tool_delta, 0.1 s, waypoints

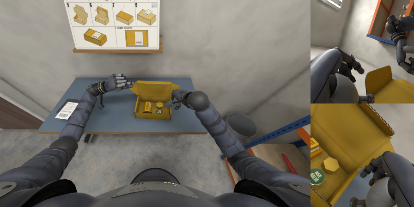R 109 472 372, -4 99 15, -21 -16 97, 28, tips 15 17 124, 15 76 126, 6 44 74, -10 40 66, -21 39 59. L -127 382 426, 92 19 33, -34 81 48, 28, tips 14 -17 124, 15 -76 125, 6 -43 74, -10 -40 66, -22 -39 60. Base. Head 0 52. Camera 1434, 0 79 62, 100 0 0

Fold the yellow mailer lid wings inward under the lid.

R493506498488492478501t499500501i500500500m500500500r500500500l500500500 L506503476502500504499t500500500i500500500m500500500r500500500l500500500 B500500500 E504499
